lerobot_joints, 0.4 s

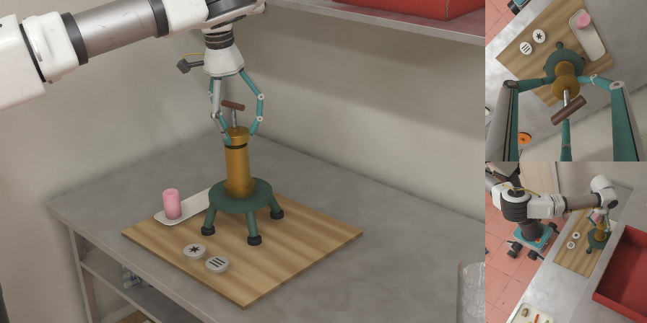R joints 102 21 -116 75 -77 69 -156, 613 -34 242, 8 1 -100, 90 44 8, 54, tips 0 -33 199, 28 17 199, -30 17 200. Torso joints 483. Camera -252 -1180 873, 55 71 -44, 77 -64 -8
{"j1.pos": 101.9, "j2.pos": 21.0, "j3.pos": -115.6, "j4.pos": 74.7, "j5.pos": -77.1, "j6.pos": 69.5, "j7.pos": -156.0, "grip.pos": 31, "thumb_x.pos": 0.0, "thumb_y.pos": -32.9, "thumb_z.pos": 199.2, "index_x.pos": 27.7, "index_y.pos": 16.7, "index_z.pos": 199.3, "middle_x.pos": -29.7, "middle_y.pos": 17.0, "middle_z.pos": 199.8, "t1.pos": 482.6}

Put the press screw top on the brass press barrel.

{"j1.pos": 101.0, "j2.pos": 20.0, "j3.pos": -116.0, "j4.pos": 73.8, "j5.pos": -77.4, "j6.pos": 69.3, "j7.pos": -155.9, "grip.pos": 22, "thumb_x.pos": 0.0, "thumb_y.pos": -17.0, "thumb_z.pos": 195.4, "index_x.pos": 9.6, "index_y.pos": 5.4, "index_z.pos": 193.6, "middle_x.pos": -8.6, "middle_y.pos": 4.3, "middle_z.pos": 193.8, "t1.pos": 482.7}
